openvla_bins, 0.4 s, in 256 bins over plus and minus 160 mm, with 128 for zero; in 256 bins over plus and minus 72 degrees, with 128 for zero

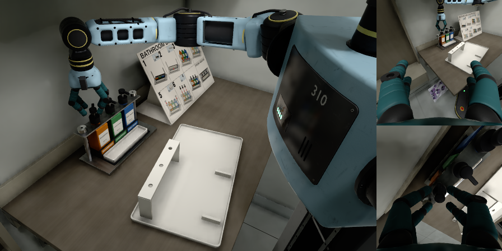R -289 -54 767, -5 78 63, 97 -11 21, 27, tips 19 -21 131, 19 22 131, -19 21 131, -19 -22 131. L -9 232 236, -45 -25 86, 89 -18 42, 112, tips 19 66 131, 19 -66 131, -19 -66 131, -19 66 131. Base. Camera 1506, 5 -78 -63

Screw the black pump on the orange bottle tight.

127 144 140 128 128 128 39 128 132 128 128 124 128 128 125 128 128 131 128 128 128 128 128 128 128 255 128 128 128 128 128 128 128 128 128 128 128 128 128 128 128
